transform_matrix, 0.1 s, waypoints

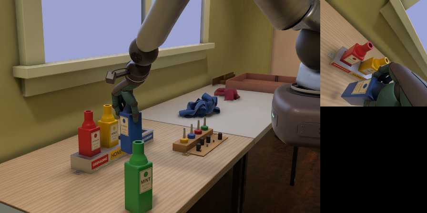R 561 -115 171, -14 -22 -96, 87 -49 -2, 43, tips 15 18 124, 21 76 125, 4 76 125, -12 75 121, -27 73 110. Base. Camera 190 869 458, 26 -94 -24, -96 -27 1
matrix: 0.470 0.871 -0.144 0.561 0.842 -0.492 -0.221 -0.115 -0.264 -0.018 -0.964 0.171; gripper: 0.043; thumb: 0.015 0.018 0.124; index: 0.021 0.076 0.125; middle: 0.004 0.076 0.125; ring: -0.012 0.075 0.121; little: -0.027 0.073 0.110
base: 0.000 0.000 0.000

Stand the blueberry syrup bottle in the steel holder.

matrix: 0.222 0.973 -0.060 0.563 0.940 -0.230 -0.251 -0.151 -0.258 -0.001 -0.966 0.176; gripper: 0.028; thumb: 0.016 0.045 0.117; index: 0.020 0.060 0.122; middle: 0.004 0.068 0.123; ring: -0.012 0.072 0.121
base: -0.001 0.000 0.000
